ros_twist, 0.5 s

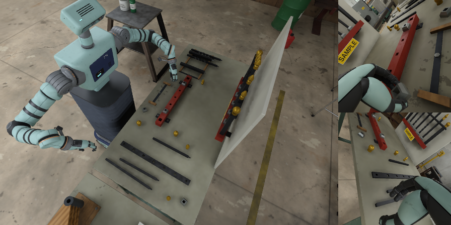R 302 -421 140, 0 0 -100, 82 58 0, 39, tips 12 13 105, 20 65 106, 6 65 105. L 415 300 67, -1 0 -100, -82 58 1, 25, tips 13 -20 104, 20 -59 105, 6 -58 105. Base. Camera 798 -531 1015, -23 49 -84, 88 48 4

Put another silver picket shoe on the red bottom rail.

right_twist: {linear: {x: 0.001, y: 0.000, z: 0.000}, angular: {x: 0.00, y: 0.00, z: 0.00}}
right_gripper: {position: 0.039}
right_thumb: {thumb_x: 0.000, thumb_y: 0.000, thumb_z: 0.000}
right_index: {index_x: 0.000, index_y: 0.000, index_z: 0.000}
right_middle: {middle_x: 0.000, middle_y: 0.000, middle_z: 0.000}
left_twist: {linear: {x: 0.121, y: -0.134, z: 0.038}, angular: {x: 0.02, y: 0.00, z: 0.67}}
left_gripper: {position: 0.010}
left_thumb: {thumb_x: 0.000, thumb_y: 0.000, thumb_z: 0.000}
left_index: {index_x: 0.000, index_y: 0.000, index_z: 0.000}
left_middle: {middle_x: 0.000, middle_y: 0.000, middle_z: 0.000}
cmd_vel: {linear: {x: 0.000, y: 0.000}, angular: {z: 0.000}}
